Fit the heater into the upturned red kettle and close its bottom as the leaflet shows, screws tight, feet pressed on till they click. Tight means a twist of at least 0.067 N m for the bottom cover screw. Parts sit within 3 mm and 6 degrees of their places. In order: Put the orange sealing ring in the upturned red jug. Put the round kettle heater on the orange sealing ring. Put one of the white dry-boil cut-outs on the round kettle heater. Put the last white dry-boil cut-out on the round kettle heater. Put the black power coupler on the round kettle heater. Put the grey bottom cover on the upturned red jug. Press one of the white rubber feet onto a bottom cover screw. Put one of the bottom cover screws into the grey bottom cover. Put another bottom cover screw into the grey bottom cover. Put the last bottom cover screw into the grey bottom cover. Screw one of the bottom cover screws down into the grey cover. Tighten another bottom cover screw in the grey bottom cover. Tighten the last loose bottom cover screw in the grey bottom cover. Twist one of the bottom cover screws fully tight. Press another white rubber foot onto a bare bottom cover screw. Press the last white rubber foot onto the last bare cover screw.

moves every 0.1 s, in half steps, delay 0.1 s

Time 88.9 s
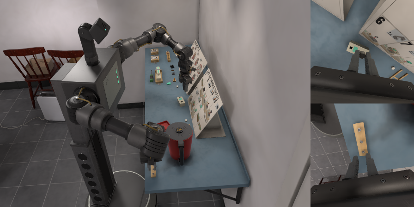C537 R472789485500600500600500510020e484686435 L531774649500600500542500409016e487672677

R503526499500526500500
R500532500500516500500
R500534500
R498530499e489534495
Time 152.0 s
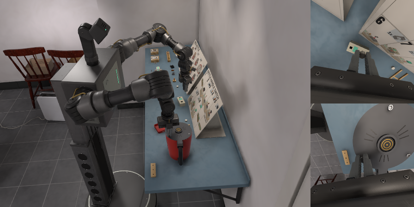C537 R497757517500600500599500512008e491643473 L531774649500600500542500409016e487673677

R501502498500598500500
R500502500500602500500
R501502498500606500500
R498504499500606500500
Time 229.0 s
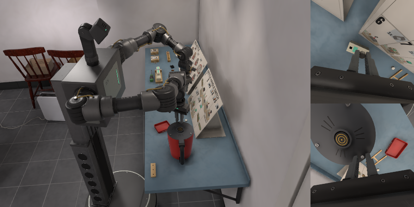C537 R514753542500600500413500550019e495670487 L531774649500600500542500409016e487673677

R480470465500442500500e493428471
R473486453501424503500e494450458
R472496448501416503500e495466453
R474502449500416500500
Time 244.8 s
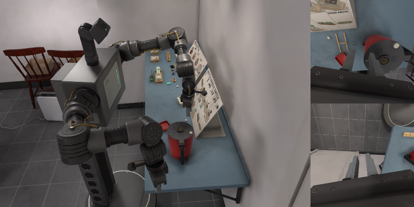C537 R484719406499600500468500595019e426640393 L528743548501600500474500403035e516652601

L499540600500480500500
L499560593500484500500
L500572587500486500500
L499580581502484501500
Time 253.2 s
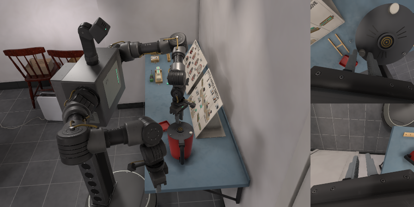C537 R484719406499600500468500595019e426640393 L513750543500600500435500424026e517656598

L501490585500474500509
L504510606500466500500
L505520609500466500500
L504524610500466500500e489514600
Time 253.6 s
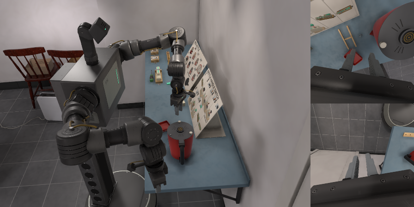C537 R484719406499600500468500595019e426640393 L514751563501600500454500411035e517657618

L503524608500466500500e482512603
L501522606502466501500
L501522606501468503500
L505524609500466500500
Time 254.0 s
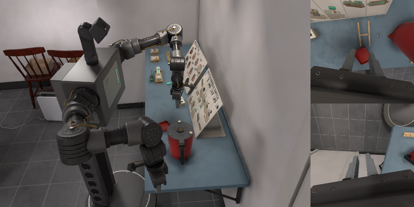C537 R483719406499600500468500595019e426640393 L514755583500600500474500403035e514659635

L505524609500466500500
L503522608500468500500
L503522608500468500500e445512586
L503522605500466500500
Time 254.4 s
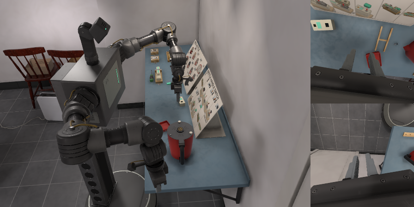C537 R484719406499600500468500595019e426640393 L515761610500600500502500400035e501664662

L503522605500466500500
L503524608503466499500
L503524608503468499500
L503522608500468500500
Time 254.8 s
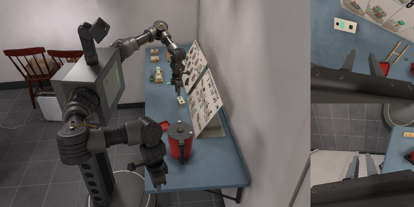C537 R484719406499600500468500595019e426640393 L516766632500600500527500404035e487668677

L503522608500466500500e439512548
L504522606501466498500e444510542
L505522604501468498500e450516536
L504522606500466500500e451520530
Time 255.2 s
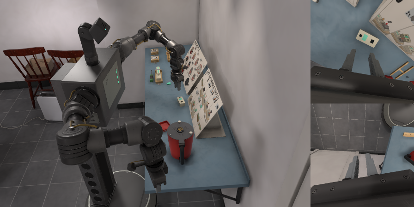C537 R483719406500600500468500595019e426640393 L517771655500600500549500413035e475671687

L503524608500466500500
L504524606501468498500
L503522608503466499500
L504520606500466500500
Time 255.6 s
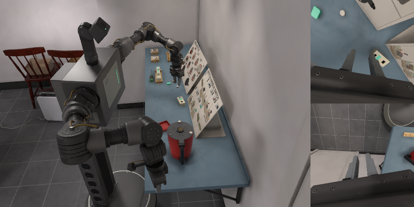C537 R483719406499600500468500595019e426640393 L517776678500600500570500428035e467674691

L504524606500466500500
L503534600503468499500
L503542586503472499500
L502550554501482498500
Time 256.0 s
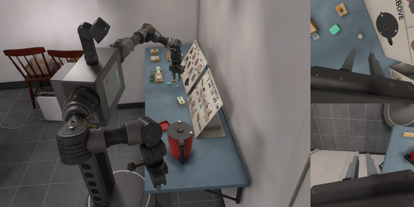C537 R483719406500600500468500595019e426640393 L518783699500600500585500447035e468678690

L502550523
L501532503
hold
hold
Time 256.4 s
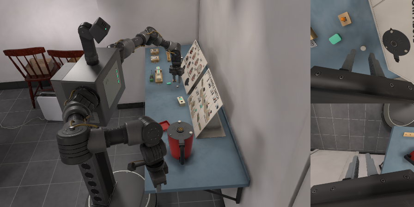C537 R484719406499600500468500595019e426640393 L518790702500600500586500449035e471682688

hold
L503518499
L504534501
L503538499
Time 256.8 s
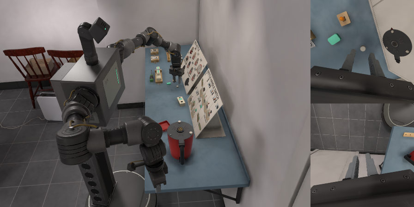C537 R483719406500600500468500595019e426640393 L519793702500600500586500449035e473684687

L500534500
L500530500500500500500
L498526499500500500474
L500516500
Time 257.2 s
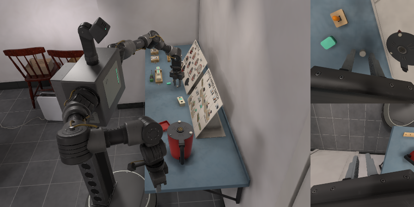C537 R483719406499600500468500595019e426640393 L519800702500600500586500449035e475688685

hold
L500500500
hold
hold
hold
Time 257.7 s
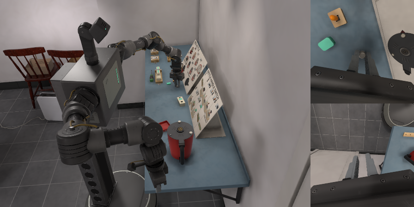C537 R484719406499600500468500595019e426640393 L519801702500600500586500449016e475689685

hold
L500468500
L499436497
L497414483500502500500
L494408465499506502500
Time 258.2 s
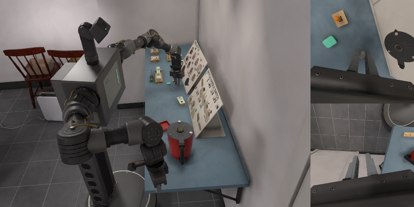C537 R484719406499600500468500595019e426640393 L519794702500600500586500449016e473684687

L493420438499518502500
L491444415501530503500
L491464401501534503500
L490472395499534502500
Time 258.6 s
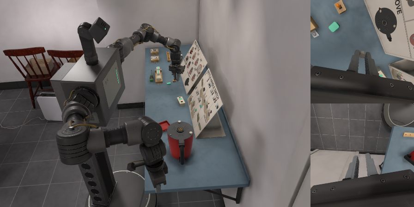C537 R483719406499600500468500595019e426640393 L517777687500600501577500436016e465676692

L490476392498534499500
L487476393498534499500
L487476393499534502500e532488485
L490476392499534502500
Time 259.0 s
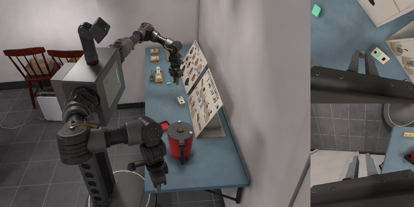C537 R484719406499600500468500595019e426640393 L515772668501600500561500421016e466675691

L490476392499532502500
L490476392499532502500e555486467
Re500500500 L487476396499532502500e561482459
L487478396500532500500e564482454
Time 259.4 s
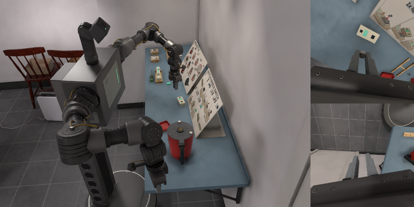C537 R484719406499600500468500595019e426640393 L513766642500600500538500407016e480671683

L487478393500534500500
L490476392499534502500
L489478394499532502500
L490478395500532500500e569480421
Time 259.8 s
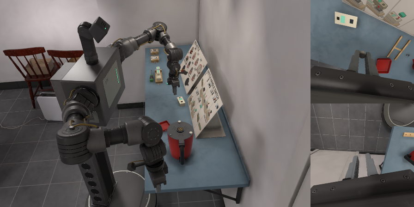C537 R484719406499600500468500595019e426640393 L510761619500600500513500401016e495669670

L487478396500532500500e568470408
L487478396499532502500e561472404
L489478394499532502500e555476395
L488478391500534500500e551462390
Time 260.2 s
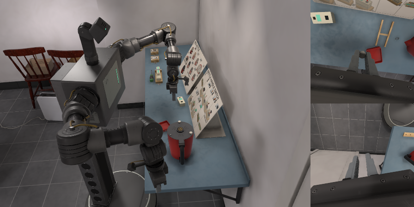C537 R484719406499600500468500595019e426640393 L508757597500600500490500401016e508663649

L487478393500534500500e542462386
L487478396500532500500e532472394
L487480396499532502500e523480393
L489480394498534499500
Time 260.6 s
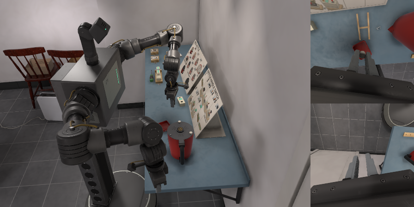C537 R484719406499600500468500595019e426640393 L505753577500600501468501405016e515657630

L489480394498534499500
L490480392500532500500
L489478394500532500500
L489478394500532500500
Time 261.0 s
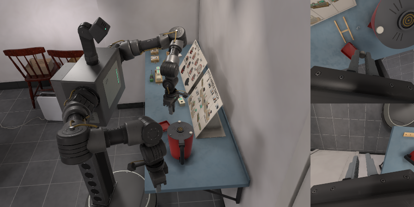C537 R484719406499600500468500595019e426640393 L503749554500600501446501416016e517654607

L487480396499532502500e483482402
L487482396497534501500e478482404
L490486400498534499500
L491494405498530499500
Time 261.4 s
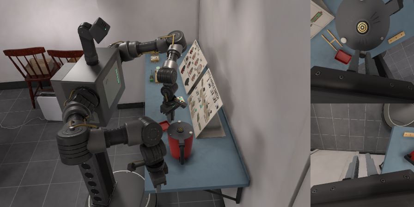C537 R484719406499600500468500595019e426640393 L500744528500600500425500434016e512650580

L493516438500518500500
L498534474
L499528497
L501510503498500499500
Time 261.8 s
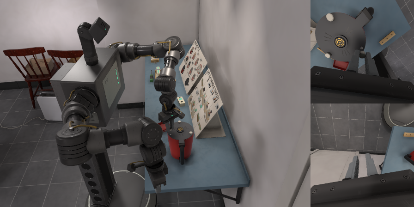C537 R483720406500600500468500595019e426640393 L499747517500600501418500443016e510653572

hold
hold
hold
hold
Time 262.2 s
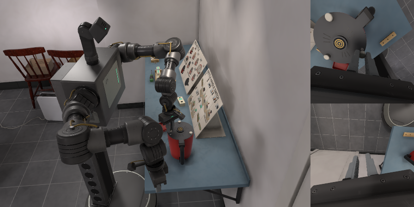C537 R484719406499600500468500595019e426640393 L499748518500600500418500443016e510654572

L501502503
L501506503
L499510502
L497512501
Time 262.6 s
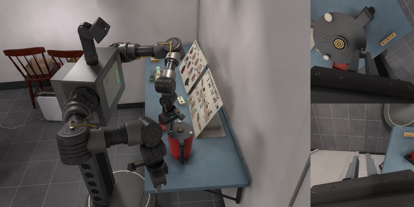C537 R484719406499600500468500595019e426640393 L499749518500600500418500443016e510655572

L500512500
L500512500
L500510500
L501510503
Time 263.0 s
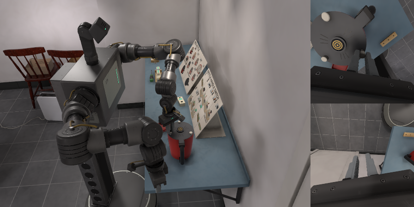C537 R484719406499600500468500595019e426640393 L499751517500600500418500443016e511656571

L501510503
L500512500
L500512500
L500510500
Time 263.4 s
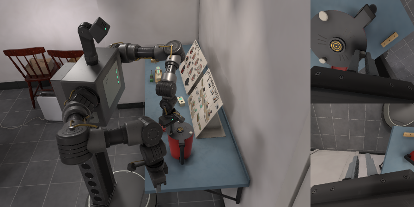C537 R484719406499600500468500595019e426640393 L499754518500600500418500443016e511658571

L500510500
L500512500
L500500500
hold
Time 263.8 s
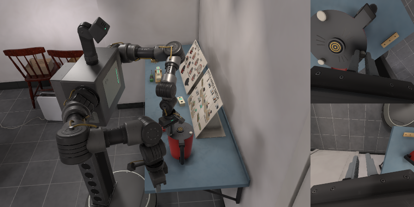C537 R483719406500600500468500595019e426640393 L499755518501600500418501443016e511659571

hold
hold
hold
hold
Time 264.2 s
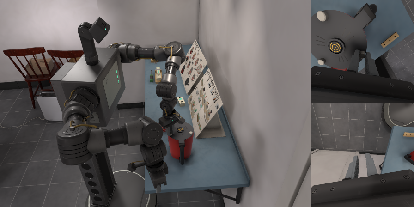C537 R484719406499600500468500595019e426640393 L499755518500600500418500443016e511659571

hold
L502500501
hold
hold
L501502503
